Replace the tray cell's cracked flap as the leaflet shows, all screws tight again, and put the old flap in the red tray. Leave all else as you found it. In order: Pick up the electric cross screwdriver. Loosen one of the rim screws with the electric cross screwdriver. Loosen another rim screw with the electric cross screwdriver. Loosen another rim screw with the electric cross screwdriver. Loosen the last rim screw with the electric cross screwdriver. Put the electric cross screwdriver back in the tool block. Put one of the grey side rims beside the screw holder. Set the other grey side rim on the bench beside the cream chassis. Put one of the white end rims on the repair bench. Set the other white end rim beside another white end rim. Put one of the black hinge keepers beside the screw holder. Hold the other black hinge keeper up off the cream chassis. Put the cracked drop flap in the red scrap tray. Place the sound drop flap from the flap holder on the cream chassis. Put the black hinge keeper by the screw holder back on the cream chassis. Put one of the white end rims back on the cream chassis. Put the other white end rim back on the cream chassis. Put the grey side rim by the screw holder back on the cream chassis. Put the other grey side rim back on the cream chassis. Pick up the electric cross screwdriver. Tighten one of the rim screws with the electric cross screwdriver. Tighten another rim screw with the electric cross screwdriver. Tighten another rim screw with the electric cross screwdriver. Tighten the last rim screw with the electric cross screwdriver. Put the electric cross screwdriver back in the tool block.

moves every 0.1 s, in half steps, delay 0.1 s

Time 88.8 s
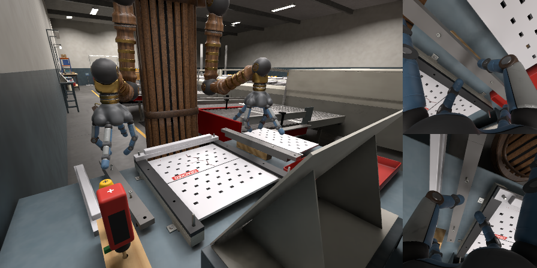C520 R428572413499600498599501512040t500470679i645500658m500530679r356500659e403527511 L569569474500600500582500558054t500537679i644500660m500464679r356500659e515528558

R558500554502536497500
R558500554503536499500
R557500556503534499500
R555500555501534498500
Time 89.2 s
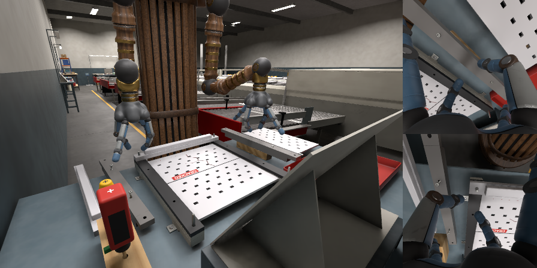C520 R441572425499600499599500484040t500470679i645500658m500530679r356500659e400526517 L569569474500600500582500558054t500537679i644500660m500464679r356500659e515528558

R555500555501536498500
R555500555501536498500
R556500553501534498500
R556500553501534498500
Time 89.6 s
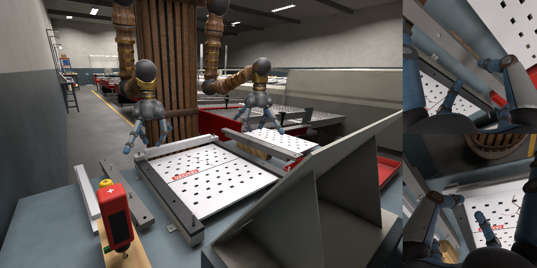C520 R455572438500600499589500454040t500470679i645500658m500530679r356500659e399525522 L569569474500600500582500558054t500537679i644500660m500464679r356500659e515528558

R556498553501536498500
R556498553501536498500
R555500555501534498500
R554502554501534498500
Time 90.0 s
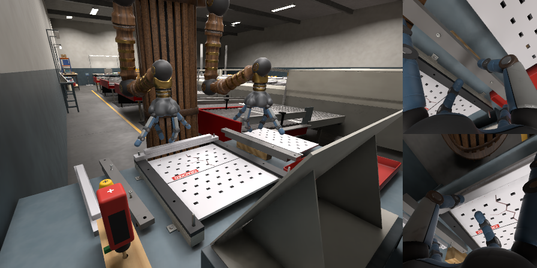C520 R468572450499600499572500431040t500470679i645500658m500530679r356500659e400525525 L569569474500600500582500558054t500537679i644500660m500464679r356500659e515528558

R551506550501532498500
R544514543501528498500
R531528530501518498500
R517538518501510498500
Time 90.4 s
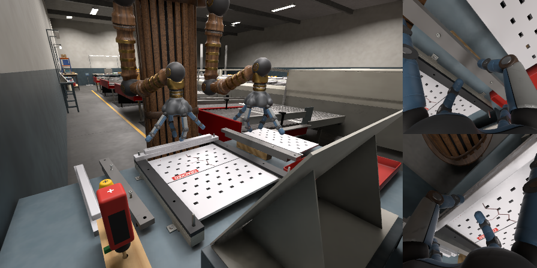C520 R477576458499600500559500419040t500470679i645500658m500530679r356500659e401525526 L569569474500600500582500558054t500537679i644500660m500464679r356500659e515528558

R506536509
R499528502
R497516501
R497504501498500499500
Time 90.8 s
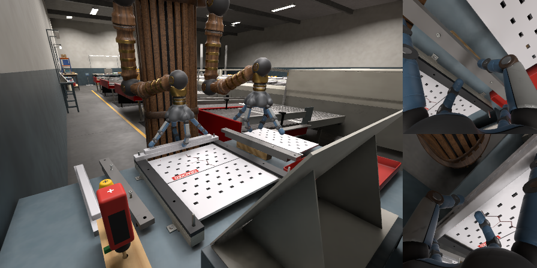C520 R478582459500600500557500418040t500470679i645500658m500530679r356500659e400525527 L569569474500600500582500558054t500537679i644500660m500464679r356500659e515528558

hold
R499498502
hold
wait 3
R501500503t500503500m500495499r498500498
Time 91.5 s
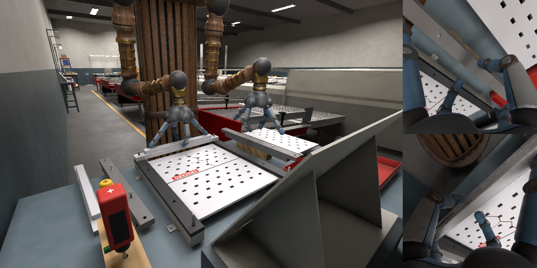C520 R478582459500600499557499418040t500470679i645500658m500530679r356500659e400524527 L569569474500600500582500558054t500537679i644500660m500464679r356500659e515528558

Rt500504500m500494499
Rt500504501
R497498501t500504500m500496500r498500498
Rt500505500m500496500
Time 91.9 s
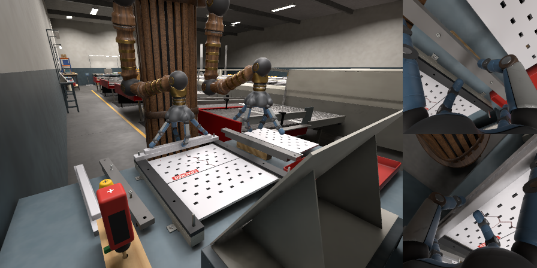C520 R478582459500600499557499418030t500475679i645500658m500524678r356500660e400524527 L569569474500600500582500558054t500537679i644500660m500464679r356500659e515528558

Rt500505500m500496501
Rt500505500m500495500
Rt500505500m500495500
Rt500502499m500498499
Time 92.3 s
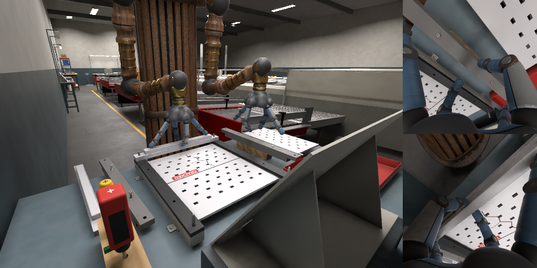C520 R478582459500600499557500418021t500480680i645500658m500520680r357500660e400524527 L569569474500600500582500558054t500537679i644500660m500464679r356500659e515528558

Rt500510494i498500501m500484491r499500499
Rt500519488i495500504m500472482r503500502
Rt500524485i492500507m500466477r507500505
Ri491500507r508500506
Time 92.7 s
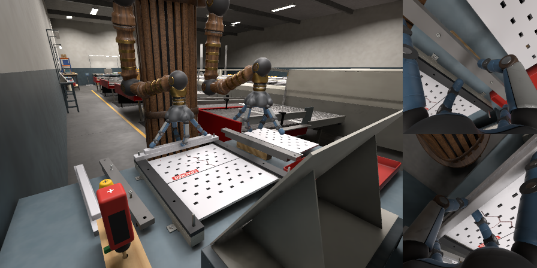C520 R478582459500600499557499418018t500481678i641500662m500518679r360500663e400524527 L569569474500600500582500558054t500537679i644500660m500464679r356500659e515528558

Ri490500507r509500507
R499498502m500467477r509500507
R499492502i492500506r509500507
R499484502
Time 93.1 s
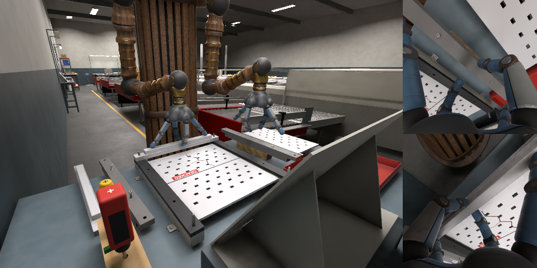C520 R478582459500600499557499418018t500481678i641501661m500518679r362500664e400524527 L569569474500600500582500558054t500537679i644500660m500464679r356500659e515528558

R500476500
R499468502
R499462502
R497460498
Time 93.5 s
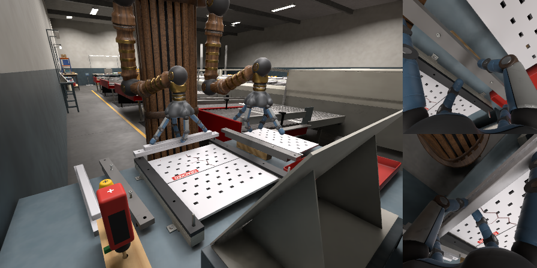C520 R478574459500600499557499418018t500481678i642501661m500518679r362500664e401525526 L569569474500600500582500558054t500537679i644500660m500464679r356500659e515528558

R491466488502496501500
R483474471502488501500
R468484445500478500500
R456492426500472500500
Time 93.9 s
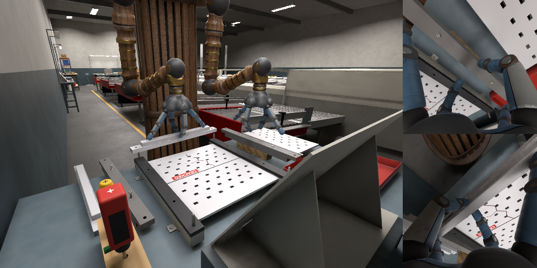C520 R474570451500600500565500424018t500481678i642501661m500518679r362500665e402526523 L569569474499600500582500558054t500537679i644500660m500464679r356500659e515528558

R451496416500470500500
R449498410500468500500
R447498411499466502500
R447496411499466502500
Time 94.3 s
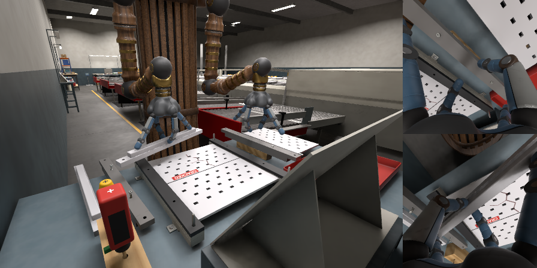C520 R461570429500600501584500446018t500481678i642501661m500518679r362500665e406527514 L569569474500600500582500558054t500537679i644500660m500464679r356500659e515528558

R449496410497466501500
R449496410497466501500
R448496409499468502500
R448496409499468502500
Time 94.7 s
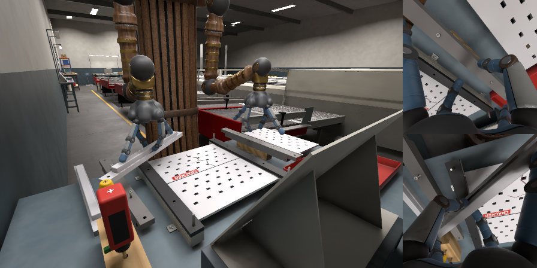C520 R450569408501600501595500470018t500481678i642501661m500518679r362500665e412528502 L569569474500600500582500558054t500537679i644500660m500464679r356500659e515528558

R449498410497466501500
R452496410497466501500
R452496410497466501500
R453496408496466502500
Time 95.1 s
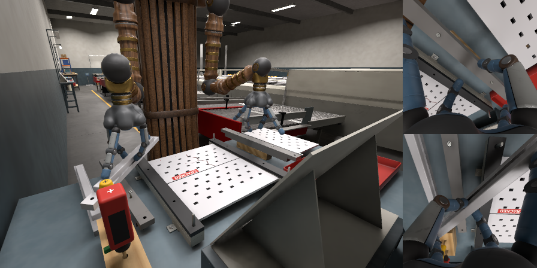C520 R440570390501600501600499494018t500481678i642501661m500518679r362500665e418527487 L569569474500600500582500558054t500537679i644500660m500464679r356500659e515528558

R454496406496466502500
R457496406497466501500
R457496406497466501500
R459494407496464502500
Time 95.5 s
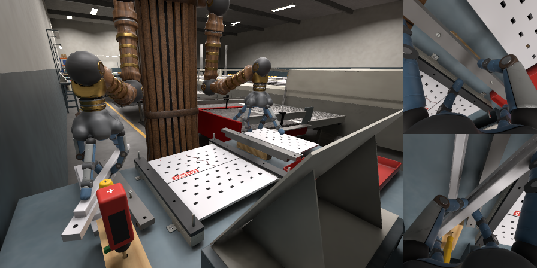C520 R430570368501600501598499521018t500481678i642501661m500518679r362500665e422523469 L569569474500600500582500558054t500537679i644500660m500464679r356500659e515528558

R459494407496464502500
R458496408497466501500
R459504409497466501500
R465516420496470502500
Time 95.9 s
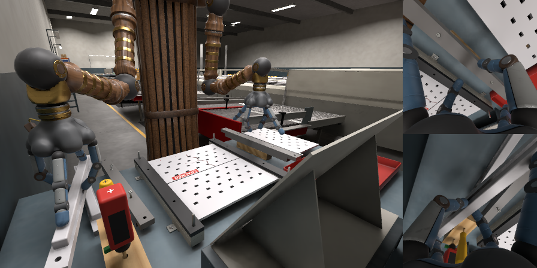C520 R421571347501600502588498547018t500481678i642501661m500518679r362500665e422515449 L569569474500600500582500558054t500537679i644500660m500464679r356500659e515528558

R474540442496480502500
R485562467496488502500t500522486m499466476r509500506
R496572488
R500570500
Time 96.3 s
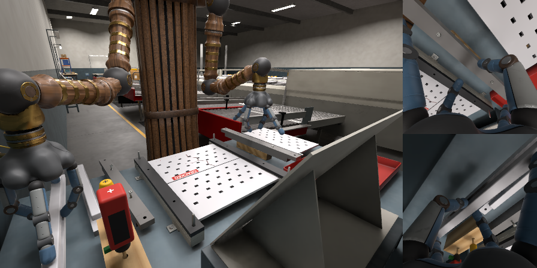C520 R417586338500600501582499557018t500481678i641501662m500518679r361500664e420511441 L569569474500600500582500558054t500537679i644500660m500464679r356500659e514528558

R501556506m500466476r508500506
R502540504497500501500
R502526504
R502516504
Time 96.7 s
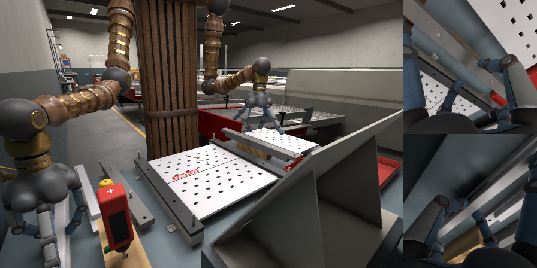C520 R417595338500600501582500557018t500481678i641501662m500518679r361500664e420511441 L569569474500600500582500558054t500537679i644500660m500464679r356500659e514528558

hold
R500500504
hold
hold
R501500503t500515492i495500504m500477486r505500504 Li502500498
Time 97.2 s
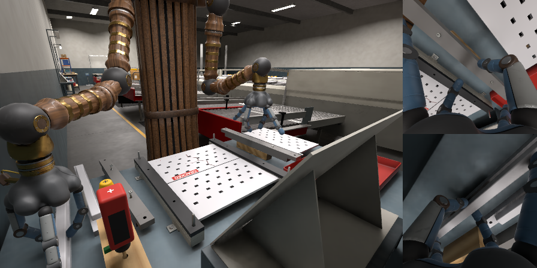C520 R417595338501600500582500557018t500481678i641501662m499518679r361500664e419511442 L569569474500600500582500558054t500537679i644500660m500464679r356500659e515528558

Rt500504498i499500501m500494497r501500501 Lt500495498i501500499m500507497r500500499
Rt500499500i499500500m500501500r501500500 Lt500498500i502500498m500502500r498500498
Rt500499500i499500500m500502500r500501500 Lt500495498i501500499m500508497r499500499
Rt500499499m500502499r499500499 Lt500502501i503500498m500497502r497500497
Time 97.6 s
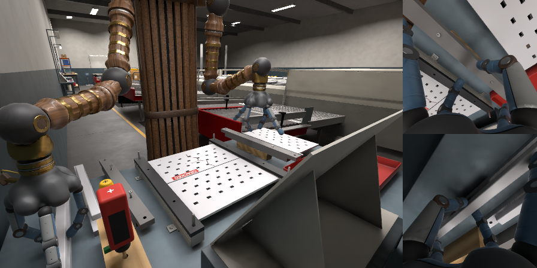C520 R417595338500600499582500557022t500479679i641500661m499521679r361500664e419511442 L569569474500600500582500558044t500532677i642500661m500469677r358500661e515528558

Rt500498499i501500500m500502499 Lt500499500m500502500r497500497
Rt500493499i502500499m500507500r498500498 Lt500503501i503500497m500496502r496500496
Rt500488500m500512500r497500498 Lt500501501m500498501
Ri501500498m500511500r493500494 Lm500498501
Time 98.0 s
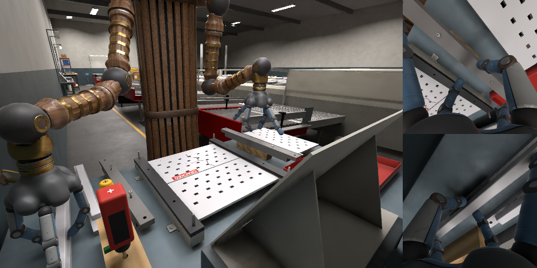C520 R417595338500600499582500557040t500469678i643500661m499529678r360500663e419511442 L569569474500600500582500558049t500535679i645500658m500466679r359500662e515528558

Ri503500497r492500493
Rr493500494
Ri505500496r498500498
R501492503i505500495 L498500499
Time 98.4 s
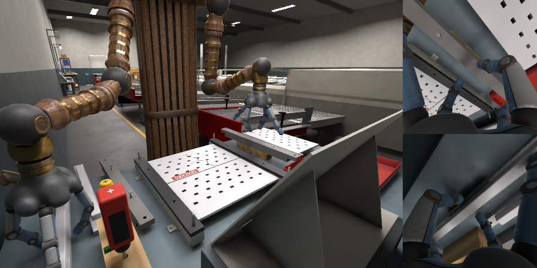C520 R417595338500600500582500557048t500466679i643500660m499534678r354500658e420511441 L569569474500600500582500558049t500535679i645500658m500466679r359500662e515528558

R501476503 L489500487499500502500
R501456503i501500499r498500498 L479502469498500503500
R501434503 L467504447496500507500
R500422507 L458506430493500507500
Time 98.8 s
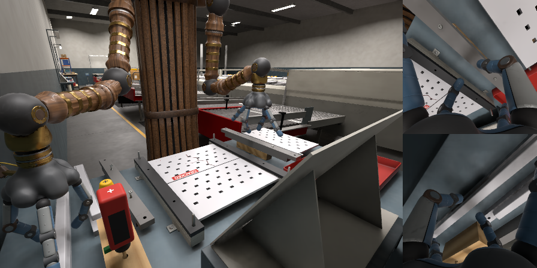C520 R417584338500600500582500557048t500466679i647500657m499534679r356500660e420512443 L563570464496600498582504558049t500535679i645500658m500466679r359500662e517528555

R500422519 L452506421493502507500
R498434538 L450510420492502509500
R496458568501498498500 L453516424492500509500
R497480589 L460522438493500507500
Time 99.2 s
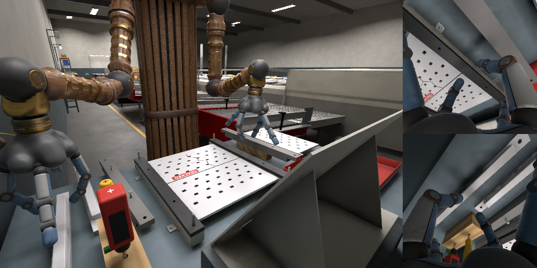C520 R416573346500600499582500557048t500466679i646500657m499534679r356500660e419516451 L553573448491599494581511557049t500535679i646500658m500466679r359500662e523528547

R504494601502498501500 L477534465
R513498604 L489548487496500502500
R530500600 L499560497
R551502590504500498500 L502562501
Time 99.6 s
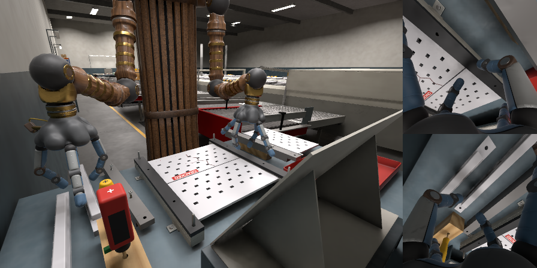C520 R420572368500600498581501558048t500466679i646500657m499534679r356500660e418524471 L550583443489599493581513557049t500535679i646500658m500466679r359500662e524528545

R571502572505500496500 L503548502
R587500553506500494500 L502530504
R596500538507500493500 L501514503
R601500527507500493500
